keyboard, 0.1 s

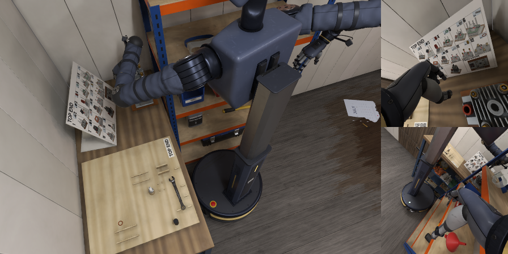R 575 893 955, 0 100 0, -88 0 -47, 96, tips 15 -12 123, 21 106 124, 4 106 125, -13 107 122, -28 104 102. L -385 913 909, -1 100 0, 85 1 53, 18, tips 15 -23 124, 15 -70 126, 6 -43 75, -10 -40 67, -22 -39 60. Base. Camera 1135, -3 83 55, 100 4 0

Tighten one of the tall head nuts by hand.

L> r13 w18 e1
